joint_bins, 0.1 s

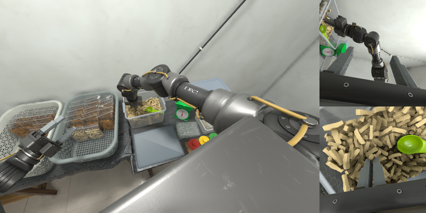R joints 75 0 -117 38 -58 -3 -15, 672 -159 143, 21 -12 -97, -50 -87 0, 4. L joints 10 21 10 116 -66 3 134, 512 166 411, 50 -86 0, 0 0 100, 75. Torso joints 899. Base. Head -30 52. Camera 116 -37 838, 53 -31 -79, -50 -87 0

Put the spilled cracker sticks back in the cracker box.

127 128 128 127 129 128 128 15 128 128 128 128 128 128 128 173 128 128 128 128 128 128
